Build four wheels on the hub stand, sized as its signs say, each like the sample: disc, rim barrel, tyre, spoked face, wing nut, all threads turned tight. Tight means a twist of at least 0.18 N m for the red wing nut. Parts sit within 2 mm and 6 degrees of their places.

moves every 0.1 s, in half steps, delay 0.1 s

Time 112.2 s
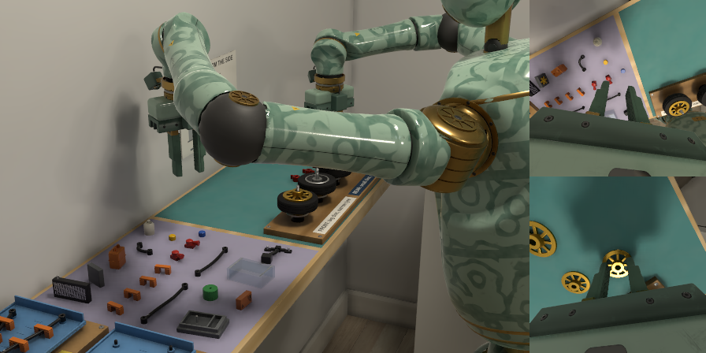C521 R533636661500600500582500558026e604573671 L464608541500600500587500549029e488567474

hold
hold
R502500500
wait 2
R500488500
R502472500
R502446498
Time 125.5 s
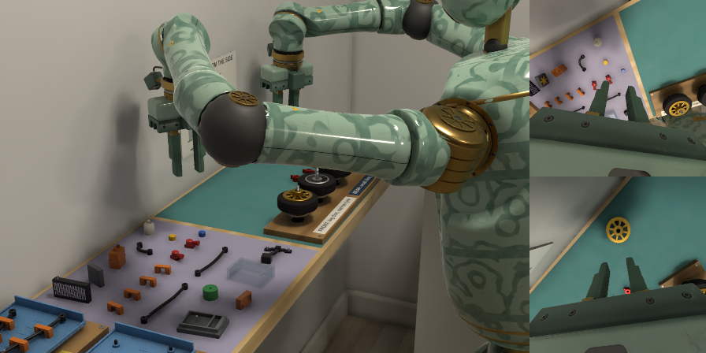C521 R506620651494600508582500558029e581563655 L464608541500600500587500549029e488567474

R486528536
R493518515
R498508504
hold
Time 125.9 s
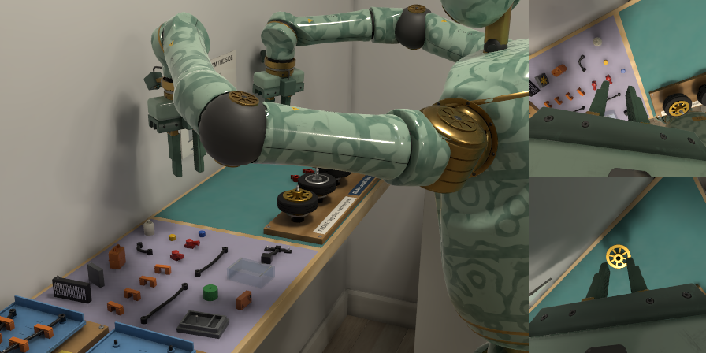C521 R502625660493599510582500558029e578567654 L464608541500600500587500549029e488567474

hold
hold
R500508498
R500520498
R500536498
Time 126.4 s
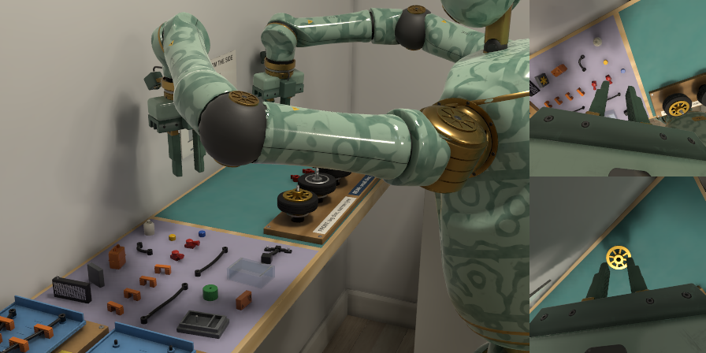C521 R502626660493599510582500558029e578568654 L464608541500600500587500549029e488567474

R502544500
R502538500
R502522500
R500510500
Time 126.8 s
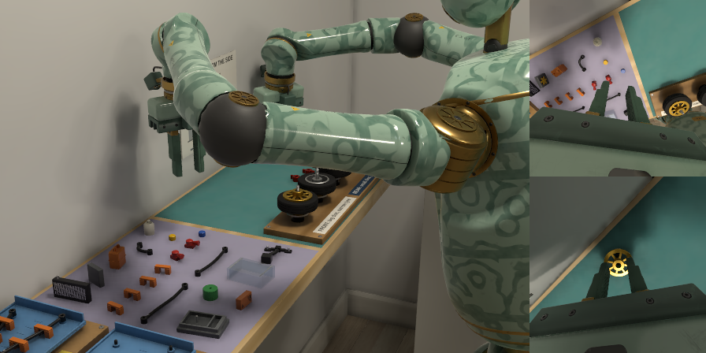C521 R502635660493599510582500558029e578572655 L464608541500600500587500549029e488567474

hold
hold
R502498498500500500481
hold
